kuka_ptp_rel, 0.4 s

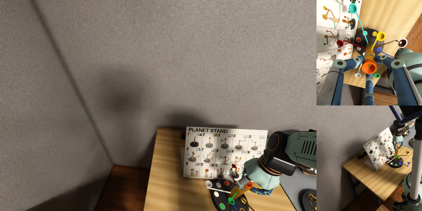R joints 21 -5 136 4 42 166, 272 -106 207, 0 0 -100, -99 16 0, 27, tips 0 -21 146, 19 10 146, -19 11 146. Torso joints 288. Base. Camera 58 221 733, 79 10 -61, 12 -99 0

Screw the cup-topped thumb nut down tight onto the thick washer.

PTP_REL {A1 -0.03, A2 0.02, A3 0.11, A4 0.11, A5 -0.17, A6 -6.11}
GRIP(33.7)
SET_thumb({thumb_x 0.0, thumb_y -18.5, thumb_z 6.2})
SET_index({index_x 22.2, index_y 10.8, index_z 9.3})
SET_middle({middle_x -20.5, middle_y 13.7, middle_z 9.4})
